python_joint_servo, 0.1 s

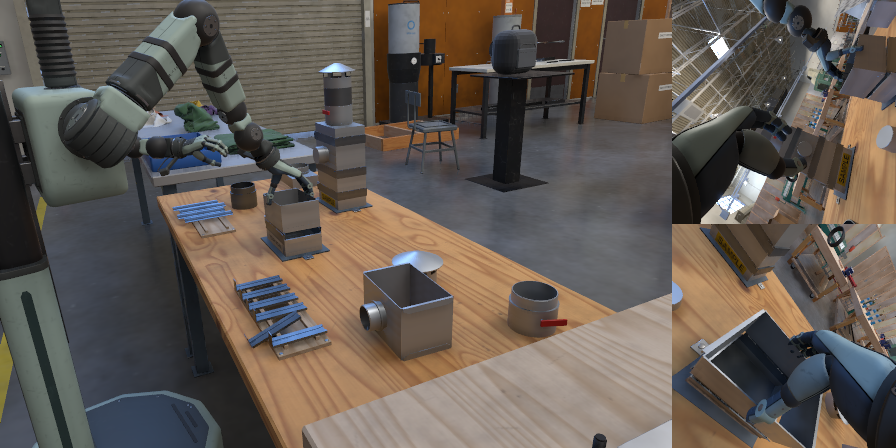R joints 135 -6 23 114 28 11 24, 512 -112 125, -2 -2 -100, 99 -17 -2, 81, tips 13 -15 101, 18 94 101, 3 93 104, -10 93 101. L joints 121 79 14 124 -38 -8 -131, 470 215 188, 73 -38 -57, -24 64 -73, 36, tips 13 -15 105, 20 -63 105, 6 -63 105, -9 -34 55. Torso joints 678. Base. Camera -117 -1239 521, 53 77 -34, 82 -58 -4
right.servo_j([2.362, -0.109, 0.396, 1.989, 0.494, 0.192, 0.415])
right.gripper.move(0.081)
right.move_thumb(0.013, -0.015, 0.101)
right.move_index(0.018, 0.094, 0.101)
right.move_middle(0.003, 0.093, 0.104)
right.move_ring(-0.010, 0.093, 0.101)
left.servo_j([2.119, 1.372, 0.250, 2.165, -0.666, -0.144, -2.280])
left.gripper.move(0.036)
left.move_thumb(0.013, -0.015, 0.105)
left.move_index(0.020, -0.063, 0.105)
left.move_middle(0.006, -0.063, 0.105)
left.move_ring(-0.009, -0.034, 0.055)
torso.move(0.678)
base.move(0.000, 0.000, 0.000)

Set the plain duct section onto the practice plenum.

right.servo_j([2.357, -0.108, 0.393, 1.990, 0.493, 0.198, 0.414])
right.move_thumb(0.011, 0.008, 0.105)
right.move_index(0.017, 0.077, 0.106)
right.move_middle(0.004, 0.081, 0.105)
right.move_ring(-0.010, 0.085, 0.103)
left.servo_j([2.120, 1.373, 0.249, 2.166, -0.666, -0.144, -2.281])
left.move_thumb(0.013, -0.014, 0.105)
left.move_index(0.020, -0.064, 0.105)
left.move_ring(-0.009, -0.034, 0.056)
